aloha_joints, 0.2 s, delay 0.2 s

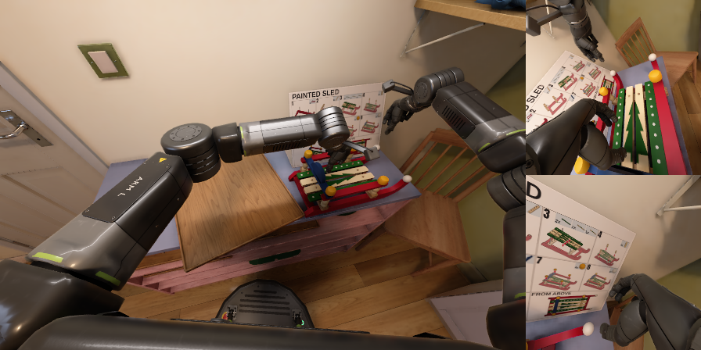R joints 85 45 -74 54 61 -63 33, 674 -439 183, 1 0 -100, 94 -35 1, 49, tips 15 15 124, 24 79 126, 6 79 125, -10 40 66, -22 39 60. L joints 85 -8 -86 69 59 -61 40, 499 -216 145, 0 0 -100, -74 68 0, 46, tips 15 -17 125, 23 -78 125, 6 -78 125, -10 -40 66, -21 -39 60. Torso joints 297. Base. Head 3 49. Camera 90 1 582, 63 4 -78, 5 -100 0
[1.476, -0.136, -1.505, 1.207, 1.023, -1.073, 0.690, 0.48, 0.015, -0.017, 0.125, 0.023, -0.078, 0.125, 0.006, -0.078, 0.125, -0.010, -0.040, 0.066, -0.021, -0.039, 0.060, 1.488, 0.779, -1.296, 0.950, 1.057, -1.106, 0.568, 0.51, 0.015, 0.015, 0.124, 0.024, 0.079, 0.126, 0.006, 0.079, 0.125, -0.010, 0.040, 0.066, -0.022, 0.039, 0.060, 0.297, 0.000, 0.000, 0.000, 0.052, 0.849]

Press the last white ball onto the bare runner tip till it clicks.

[1.632, -0.138, -1.499, 1.206, 1.178, -1.115, 0.680, 0.52, 0.015, -0.014, 0.124, 0.023, -0.080, 0.125, 0.006, -0.080, 0.125, -0.010, -0.040, 0.065, -0.021, -0.039, 0.059, 1.604, 0.757, -1.277, 0.913, 1.080, -1.219, 0.509, 0.52, 0.015, 0.014, 0.124, 0.024, 0.080, 0.125, 0.006, 0.080, 0.125, -0.010, 0.040, 0.065, -0.021, 0.039, 0.059, 0.296, 0.000, 0.000, 0.000, 0.053, 0.849]
